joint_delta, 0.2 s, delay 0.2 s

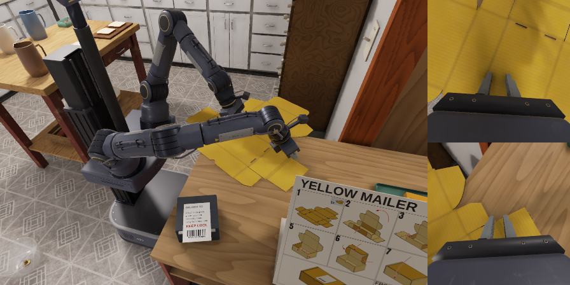R joints -1 64 41 39 -49 64 -10, 737 -44 34, 41 29 -86, 57 -82 -1, 20. L joints -27 27 -4 101 -32 36 28, 526 59 18, 43 -12 -89, -26 -97 0, 30. Torso joints 371. Base. Camera 668 -711 710, -23 68 -70, 96 28 -5

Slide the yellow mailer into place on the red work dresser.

R459582508342511532402500 L502503498503499499502501 B500500500
